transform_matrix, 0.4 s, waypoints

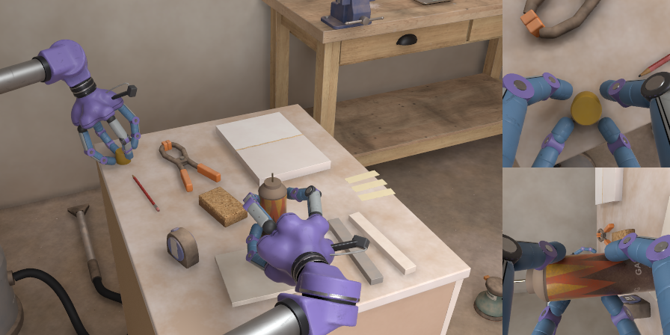R 679 -461 981, 64 76 -14, -61 38 -70, 69, tips 0 -45 178, 44 -2 178, -2 43 178, -45 2 178. L 822 103 857, 19 -30 -93, -25 -93 25, 51, tips 0 35 179, 35 0 178, 1 -35 178, -35 0 178. Camera -51 -923 1637, 69 48 -54, 57 -82 -1
right matrix: 0.477 -0.606 0.637 0.679 -0.528 0.382 0.759 -0.461 -0.703 -0.698 -0.138 0.981; gripper: 0.069; thumb: 0.000 -0.045 0.178; index: 0.044 -0.002 0.178; middle: -0.002 0.043 0.178; ring: -0.045 0.002 0.178
left matrix: 0.948 -0.254 0.190 0.822 -0.190 -0.933 -0.305 0.103 0.255 0.253 -0.933 0.857; gripper: 0.051; thumb: 0.000 0.035 0.179; index: 0.035 0.000 0.178; middle: 0.001 -0.035 0.178; ring: -0.035 0.000 0.178

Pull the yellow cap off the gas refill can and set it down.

right matrix: 0.509 -0.631 0.585 0.680 -0.515 0.322 0.795 -0.461 -0.690 -0.706 -0.161 0.951; gripper: 0.054; thumb: 0.000 -0.037 0.176; index: 0.033 0.008 0.174; middle: 0.008 0.032 0.174; ring: -0.032 -0.008 0.174
left matrix: 0.954 -0.249 0.170 0.818 -0.190 -0.935 -0.300 0.135 0.233 0.254 -0.939 0.906; gripper: 0.056; thumb: 0.000 0.038 0.179; index: 0.038 0.000 0.178; middle: 0.000 -0.038 0.179; ring: -0.038 0.000 0.178
